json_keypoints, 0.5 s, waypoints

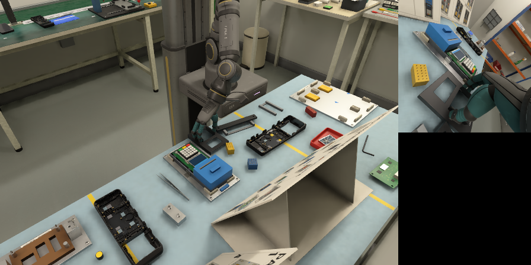R 292 -280 26, 0 0 -100, 2 -100 0, 50, tips 13 8 105, 17 70 105, 3 71 105. Base. Camera 833 -751 637, -59 48 -64, 64 77 -2
{"arm": {"points": [292.5, -279.9, 145.7, 291.8, -244.7, 25.7, 293.1, -315.2, 25.7], "thumb": [12.8, 7.6, 104.7], "index": [17.5, 70.3, 105.1], "middle": [3.4, 71.0, 105.1]}, "base": [0.0, 0.0, 0.000]}

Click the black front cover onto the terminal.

{"arm": {"points": [299.1, -297.5, 198.7, 298.6, -270.0, 78.7, 299.5, -325.0, 78.7], "thumb": [13.8, 24.4, 102.6], "index": [17.3, 59.5, 104.3], "middle": [3.4, 64.3, 104.2]}, "base": [0.0, 0.1, 0.000]}
